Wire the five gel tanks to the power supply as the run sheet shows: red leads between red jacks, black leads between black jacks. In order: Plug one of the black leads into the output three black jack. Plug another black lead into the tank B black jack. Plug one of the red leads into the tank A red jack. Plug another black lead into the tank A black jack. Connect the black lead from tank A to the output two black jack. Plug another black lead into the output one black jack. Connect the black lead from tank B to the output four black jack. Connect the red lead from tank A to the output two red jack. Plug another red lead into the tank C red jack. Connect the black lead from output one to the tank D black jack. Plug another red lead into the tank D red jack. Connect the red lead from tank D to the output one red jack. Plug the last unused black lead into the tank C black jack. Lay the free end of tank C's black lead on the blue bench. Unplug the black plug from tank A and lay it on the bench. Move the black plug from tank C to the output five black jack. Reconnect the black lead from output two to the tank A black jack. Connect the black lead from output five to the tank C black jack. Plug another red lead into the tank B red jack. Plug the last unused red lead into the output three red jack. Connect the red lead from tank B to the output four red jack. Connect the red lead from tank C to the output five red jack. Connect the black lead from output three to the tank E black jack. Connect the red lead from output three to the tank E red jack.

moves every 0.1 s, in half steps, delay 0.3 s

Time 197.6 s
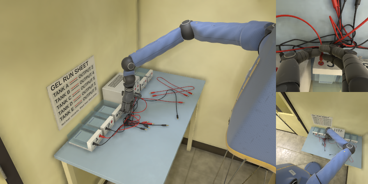C534 R475745554493600503460500408000t500486659i515501657m485512661e574616589

R489498504
R487498503
R487496503
R487496505
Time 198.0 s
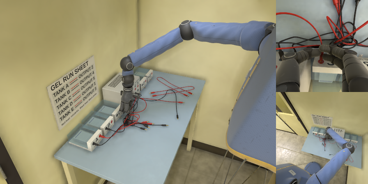C534 R474745554493600503460500408000t500486659i515501657m485512661e573616588

R489496504
R491496502
R496496499
R503496496
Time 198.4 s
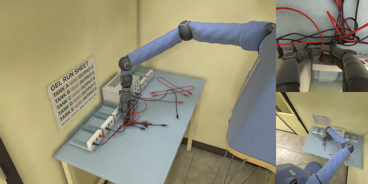C534 R471745555493600503460500408000t500486659i515501657m485513661e571616587

R507496493
R510498492i500501501
Ri500500501
hold
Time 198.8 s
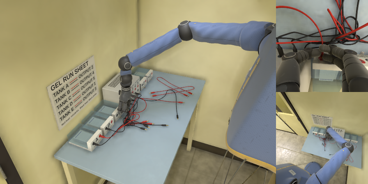C534 R471745556493600503460500408000t500486659i515501657m485513661e571616587

R500496498
Rt500506497m500493496
Rm500492496
Ri500499500
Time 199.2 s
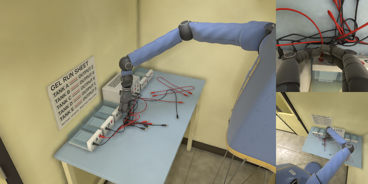C534 R472745555493600503460500408000t500486659i515501658m485513661e572617587

R496496499
R491496502
R489496502
R489496502
R492496500
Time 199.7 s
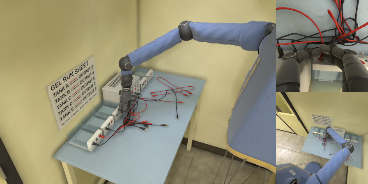C534 R471745555493600503460500408000t500487659i515501658m485513662e572617587

R494496499
R492496500
hold
R490496500
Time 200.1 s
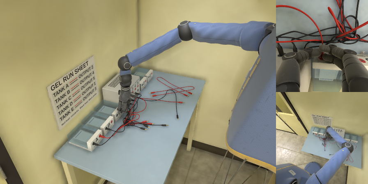C534 R470745556493600503460500408000t500487659i515501658m485513662e570617586

hold
R492496500
hold
hold
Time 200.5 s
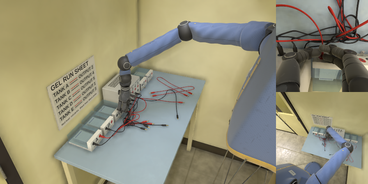C534 R470745556494600503460500408000t500487659i515501658m485513662e570617586

R492496500
R500496498
R499496496
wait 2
R503496496
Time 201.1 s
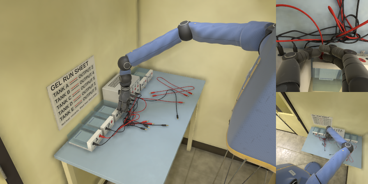C534 R470745556493600503460500408000t500487659i515501658m485513662e570617586

hold
hold
hold
Rm500493496
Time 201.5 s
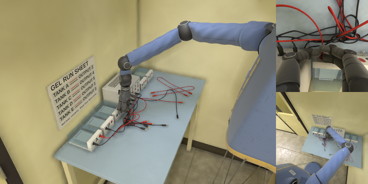C534 R470745556493600503460500408000t500487659i515501658m485513662e571617586

Rt500502499m500497499
Rt500499500i500501500m500501500
Rt500498500i500502500m500502500
Rt500496500i500504500m500504500
Rt500492500i500511500m500508499
Rt500495500i500516502m500505499
Rm500503499
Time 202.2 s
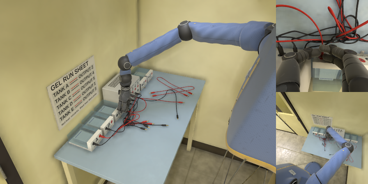C534 R470744556493600503460500408000t500486659i515501658m485513662e571616586

Ri500510503m500500499
Ri500507502
hold
R505498495498500498500i500504501
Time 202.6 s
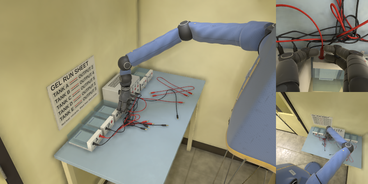C534 R470744556493600503460500408015t500480659i515515659m485519661e571617586

R510500492497500493500i500502501
R515500489498500491500
R517500489498498491500
R512500492497498495500i500499500
